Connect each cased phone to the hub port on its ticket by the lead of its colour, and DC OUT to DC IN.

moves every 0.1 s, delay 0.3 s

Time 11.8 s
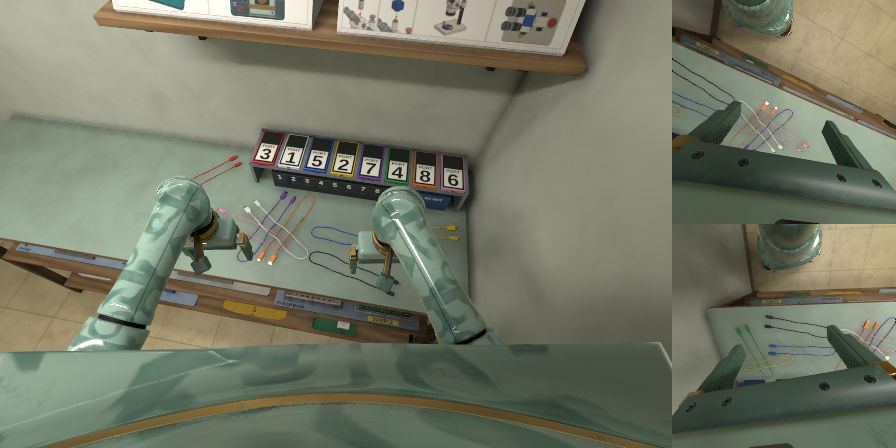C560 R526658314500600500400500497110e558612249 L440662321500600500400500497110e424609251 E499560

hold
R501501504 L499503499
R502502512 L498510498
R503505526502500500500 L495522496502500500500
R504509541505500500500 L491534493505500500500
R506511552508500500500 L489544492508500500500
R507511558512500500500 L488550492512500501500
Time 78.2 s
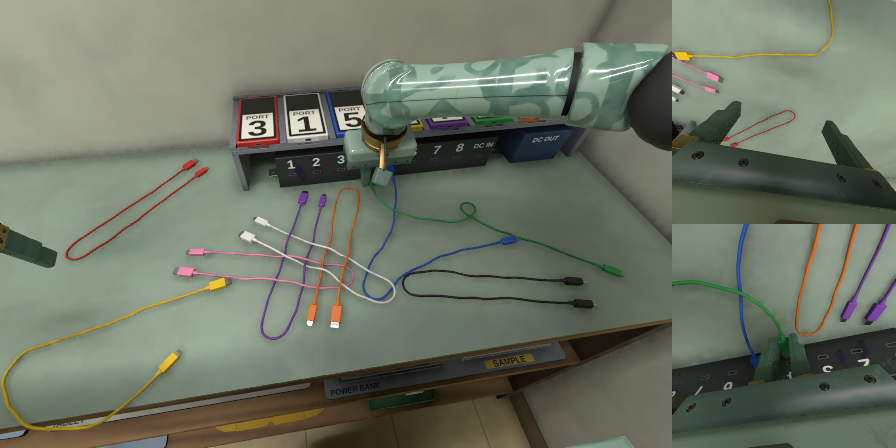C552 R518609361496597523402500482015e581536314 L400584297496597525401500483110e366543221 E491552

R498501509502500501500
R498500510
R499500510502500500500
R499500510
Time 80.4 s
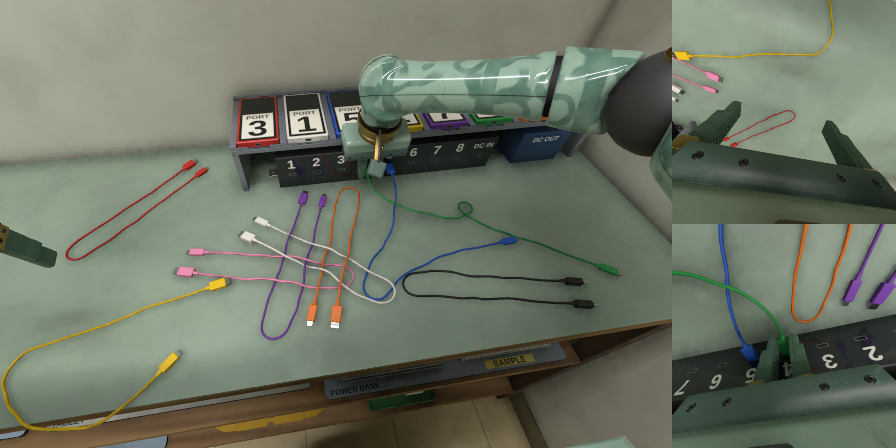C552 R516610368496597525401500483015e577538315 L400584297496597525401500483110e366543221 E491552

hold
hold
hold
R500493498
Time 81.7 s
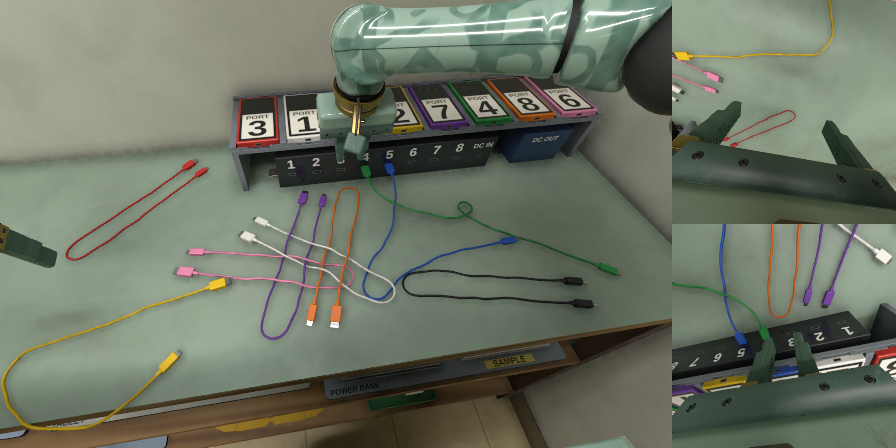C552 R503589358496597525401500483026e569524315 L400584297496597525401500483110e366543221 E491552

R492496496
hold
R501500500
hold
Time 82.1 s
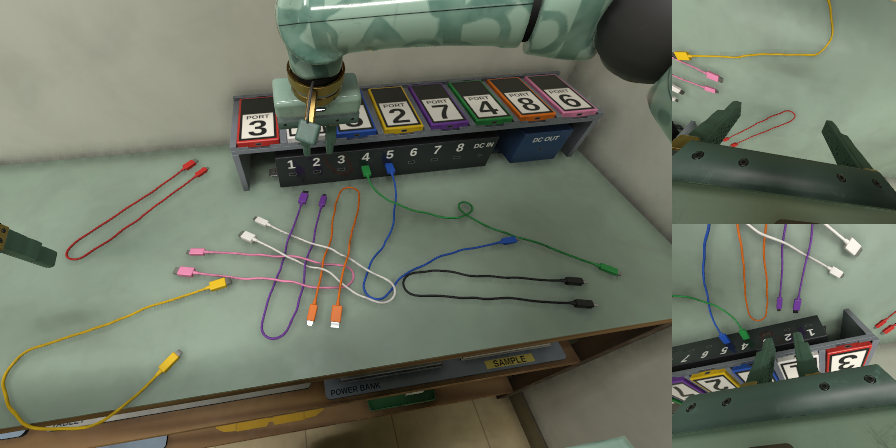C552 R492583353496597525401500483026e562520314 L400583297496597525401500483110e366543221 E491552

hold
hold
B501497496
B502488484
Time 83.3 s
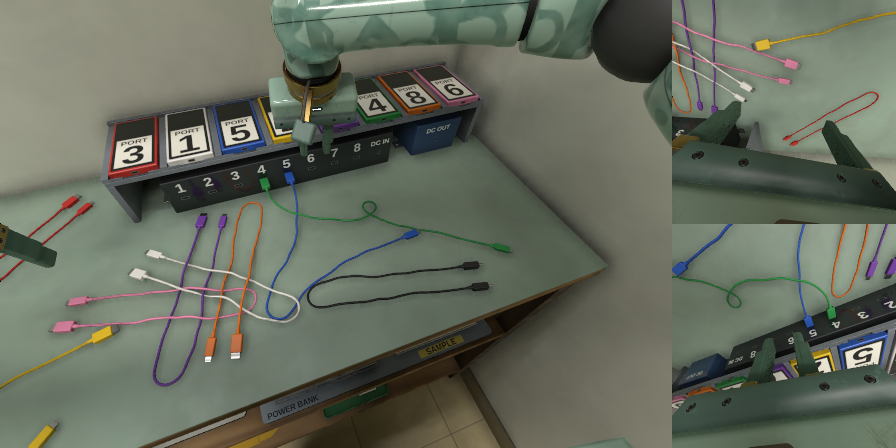C552 R492584353496597525401500483026e562520314 L400583297496597525401500483110e366543221 E491552

B502488483
hold
hold
hold
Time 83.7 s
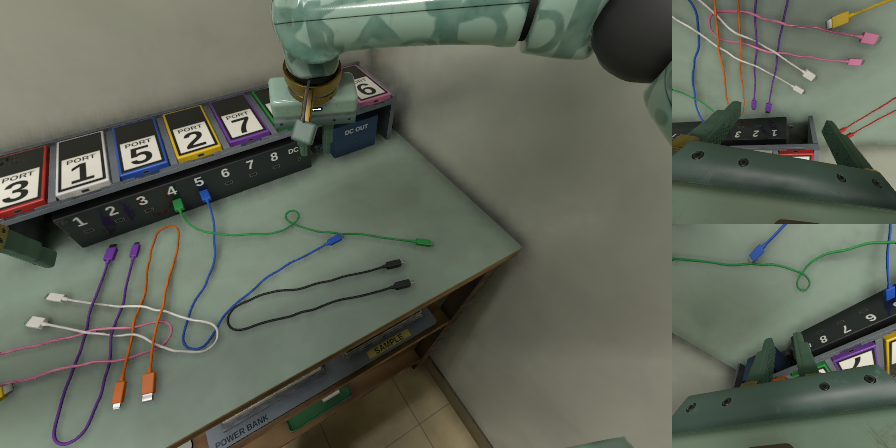C552 R492584353495597525401499483026e561520314 L400583297495597525401500483110e365543221 E491552

hold
hold
hold
hold
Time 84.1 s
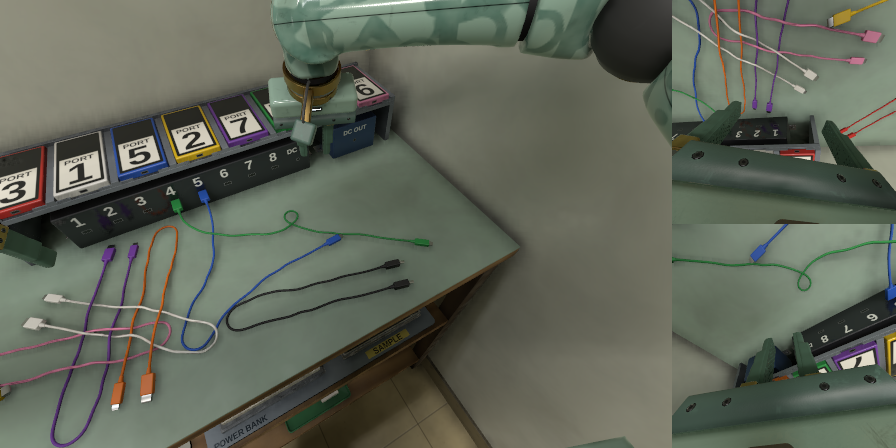C552 R492584353496597525401500483026e562520314 L400583297496597525401500483110e366543221 E491552

E512502
E539506
E572512
E597516
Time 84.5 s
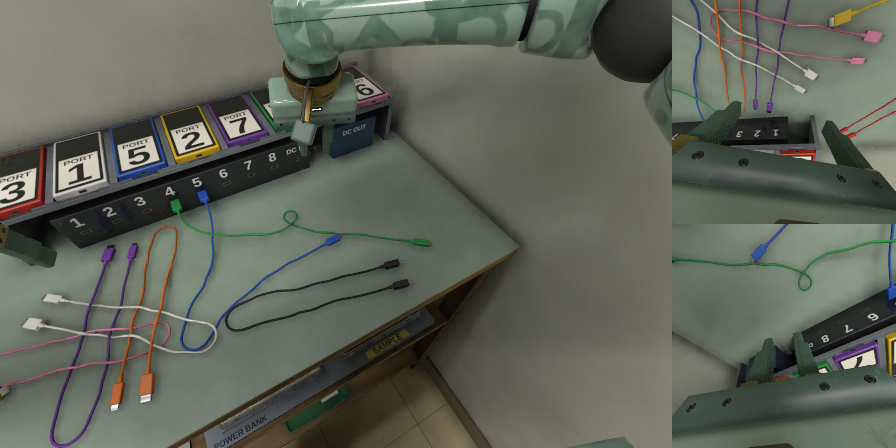C552 R493584353496597525401500484026e563520314 L401583298496597526401500484110e366543223 E492552

E606518
E595516
E565511
hold
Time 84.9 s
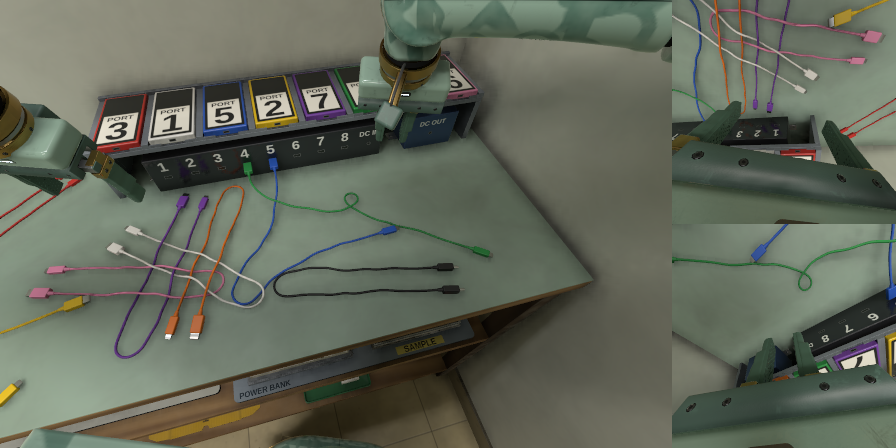C555 R538582350505597525402500520026e589519288 L431582331505597525402500520110e372542273 E513555

hold
hold
hold
hold
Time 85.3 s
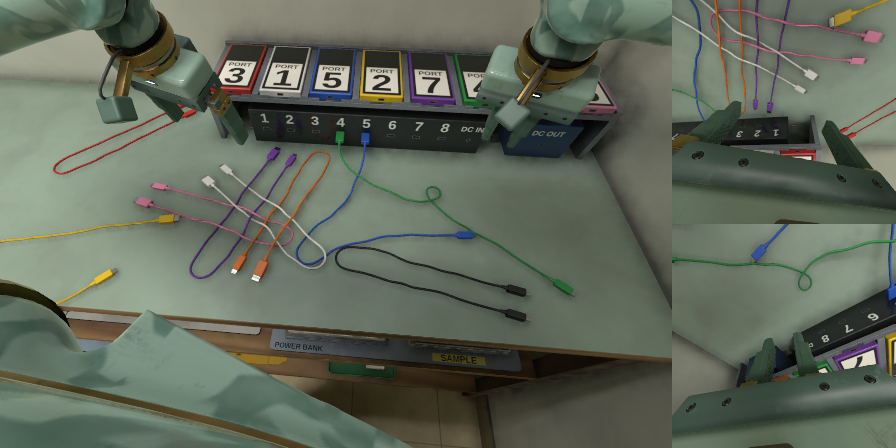C558 R563582340511597523409500541026e599518268 L455582345511597523409500542110e385541301 E525557

hold
R503494498 L506500497
R507487496 L515501493
R513476493 L528502487500501500500
R519465491 L539503481500502500495
R523458489 L547504478501505500500
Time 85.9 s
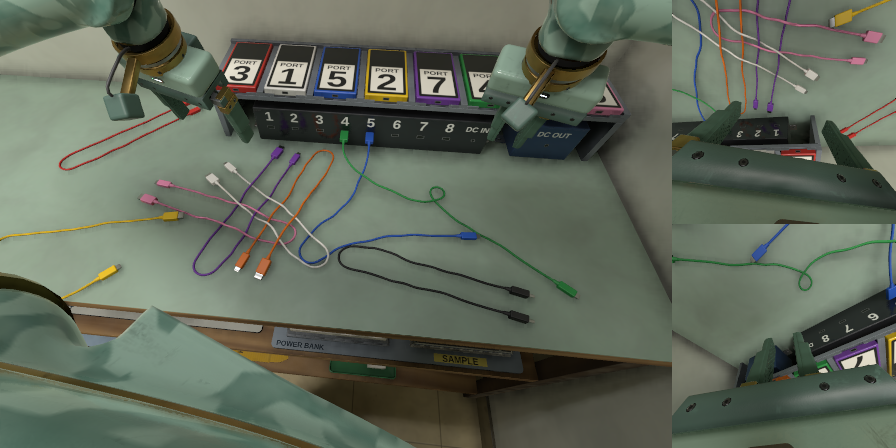C558 R565579339511597523409500542026e600517266 L459582343511597523409500542110e387543304 E526557

R525455488 L550505477501508499491
R523457489 L552505476501513499500
R520462490 L552505476502518499488
R514474493 L552506476502521498500e547520518
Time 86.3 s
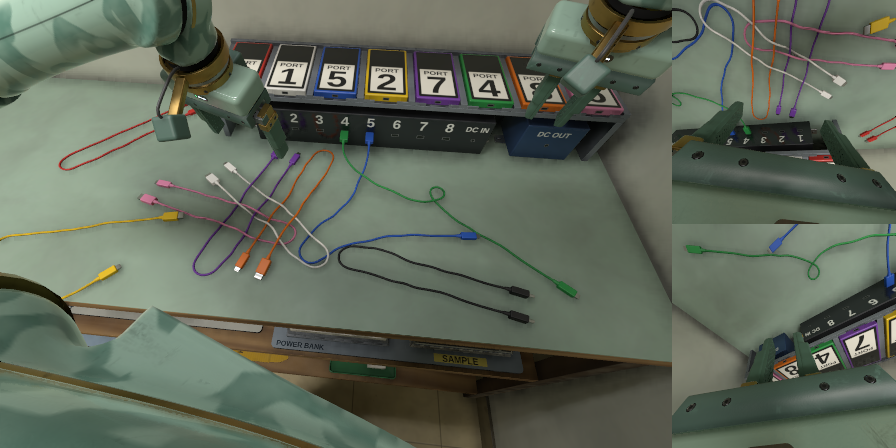C558 R573564335511597524409500542026e606508259 L476583336512596523412500547095e402551317 E526557

R508485496 L552506475502524498485e548523512
R504493498 L552506475502527497500e548524507
L553507475501529497485e547525502
L553508475501530497500e548527497
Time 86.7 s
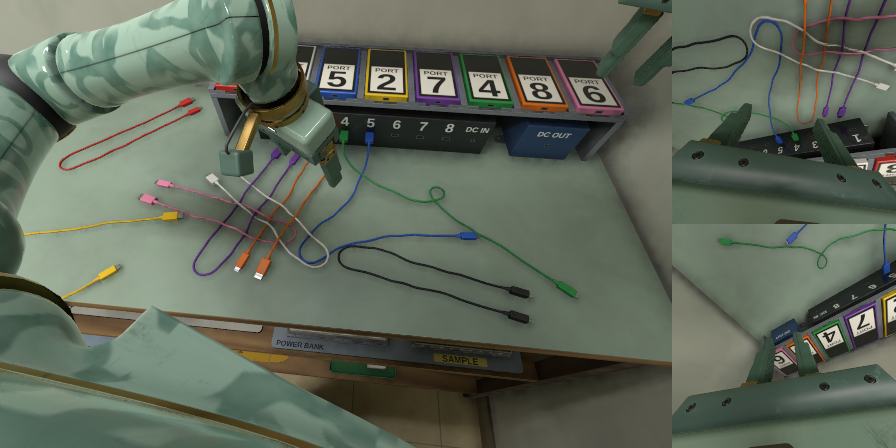C558 R581550332511597523409500542026e608503254 L502586324521595521432499573069e423559326 E526557

L552508474501530496486e547529491
L551509474501530496500e545529486
L551510475500530496487e545527482
L550512475500528496500e544525478
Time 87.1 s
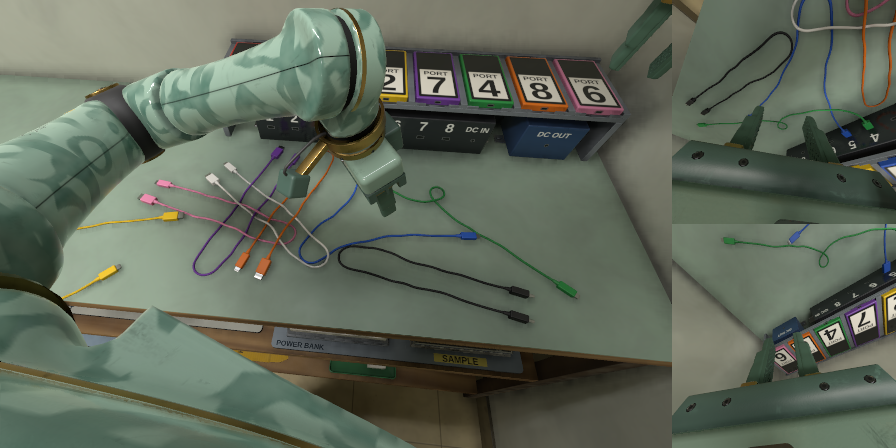C558 R582549331511597523409500542026e608503254 L526590313533594510471500596040e445570325 E526557

L549514475500525496494e543522476
L547516477500520497500e541518474
L544519479499514498500e536515473
L536520483500507499500e528512476
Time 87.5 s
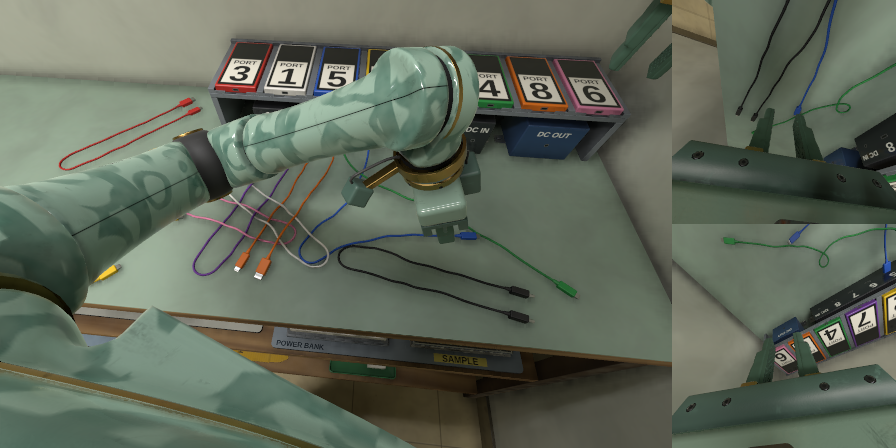C558 R582549331511597523409500542026e608503254 L548595302538592495513500599021e465580317 E526557

L526519489500503499500e519510480
L515514494
L507508498
L502504500
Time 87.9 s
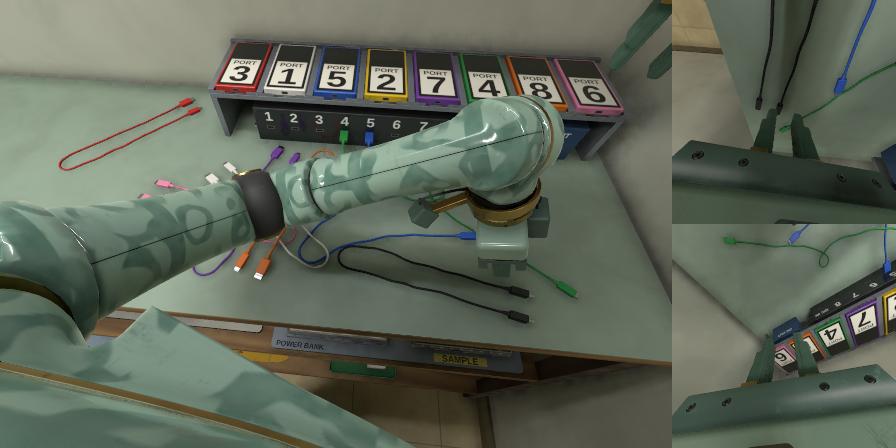C558 R582549331511597523409500542026e608503254 L564602295538592489527500596021e479585306 E526557

hold
hold
hold
L502503499
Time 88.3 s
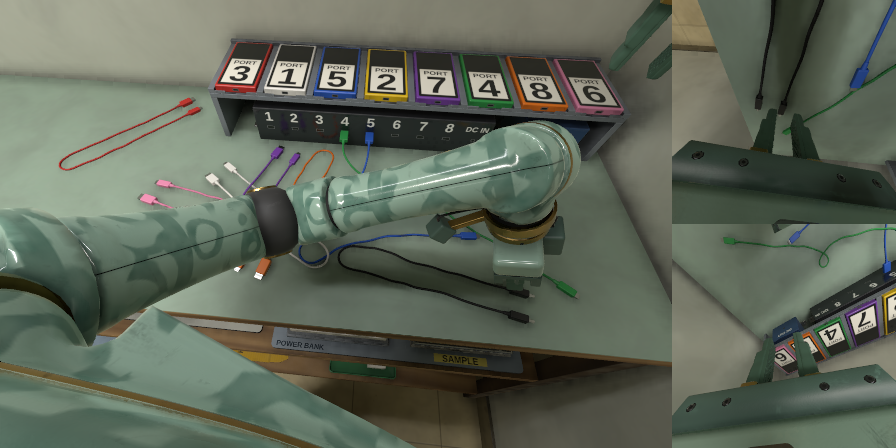C558 R582549332511597523409500542026e608503254 L567605294539591489527500596021e480586305 E526557

L505508498500501500500
L509514496500503500500
L511518496501503500500
L510518496
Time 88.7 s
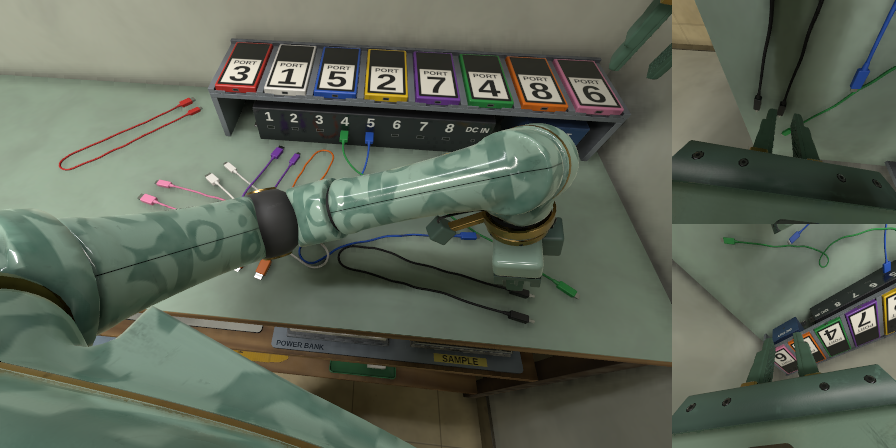C558 R582549332511597523409500542026e608503254 L568607294539591488528500596021e481587304 E526557

L508516497500501499500
L505511498
L502506498
L502506498500500500479
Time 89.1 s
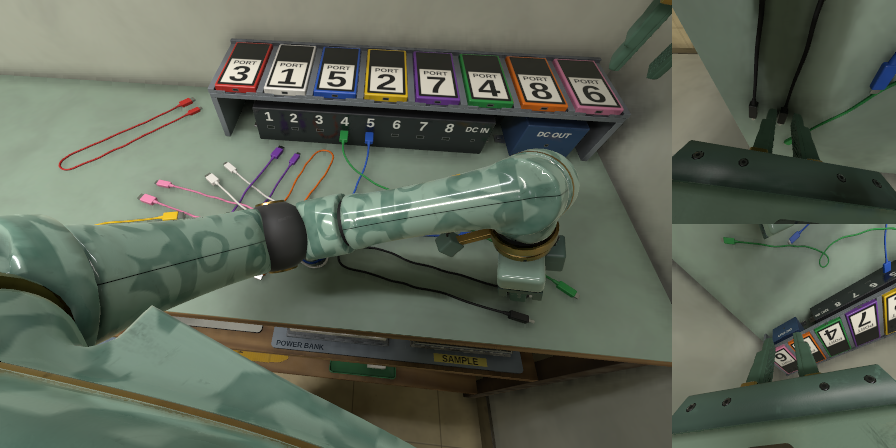C558 R582549332511597523409500542026e608503254 L573615292539591488531500595021e483589300 E526557

hold
hold
hold
hold
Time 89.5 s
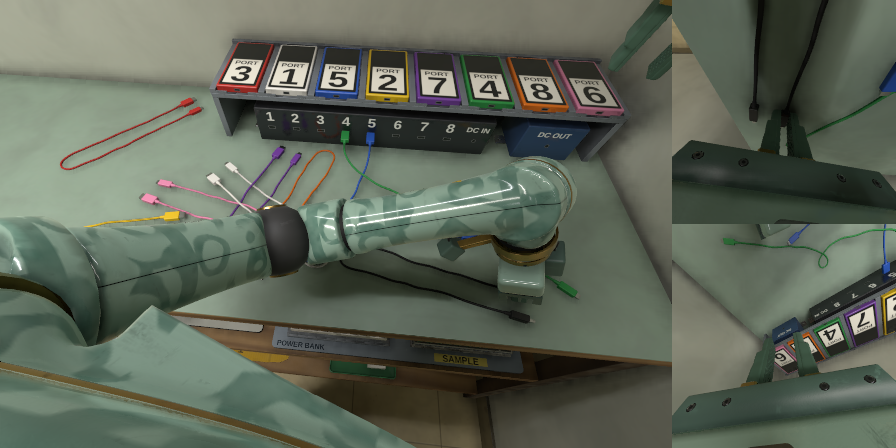C557 R582549332511597523409500542026e608503254 L573615292539591487532500595010e483589300 E526557

hold
R501501500500504500500 L499501503
R502502500500510500500 L495494505
R501503500500518500500 L486481511501497501500
R499502499500525500500 L478469515500495501500
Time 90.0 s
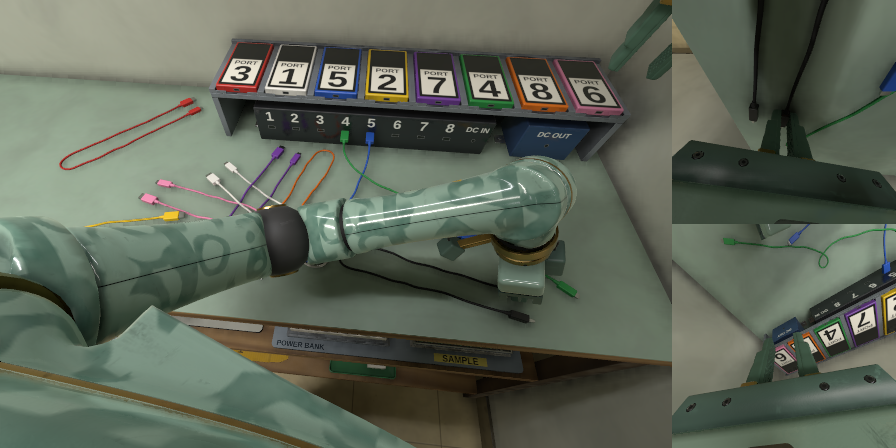C558 R582549331512597523410500544026e608503254 L573615292539591487532500595010e483589300 E526557

R499502498500528500500 L472464520500492501500
R501503498500527500500 L468463525501488502500e482483526
R501502499500521500500 L466465528501484504500
R500501499500513500500 L466466530500481504500
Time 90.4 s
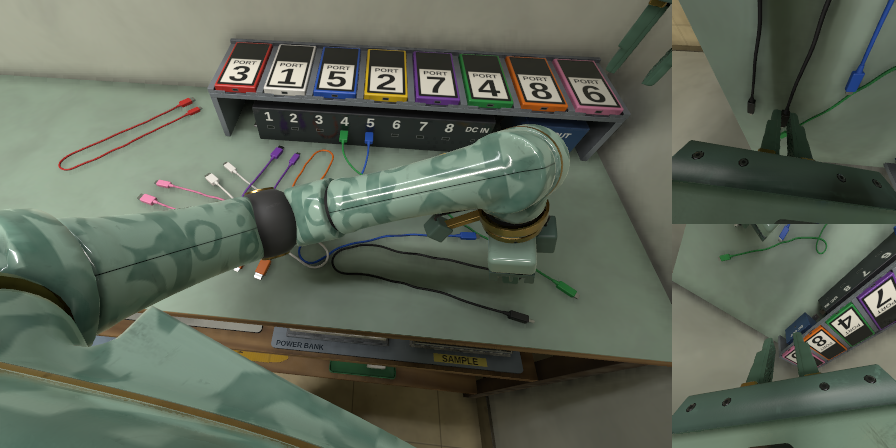C558 R582551331519597518431500572026e603499256 L564604298539592491524500597010e477585308 E526557

R500500499500506500500 L465467531500478504500
L464468532499477505500e474464529
L463469532499477505500e472463525
L463470532499478504500
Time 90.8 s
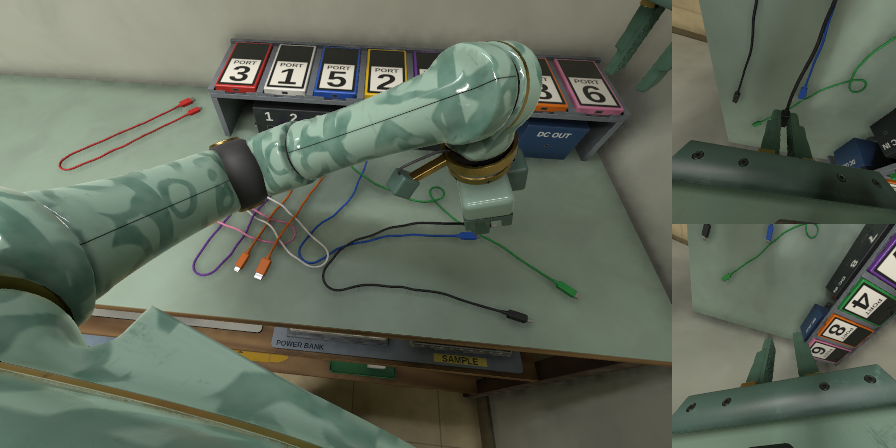C558 R582552331522597513449500586026e599497257 L547588313535594503491500600010e467573320 E526557

L463471532499479504500
L463471532499481504500
L466474529499485503500e472472508
L472478524499490502500
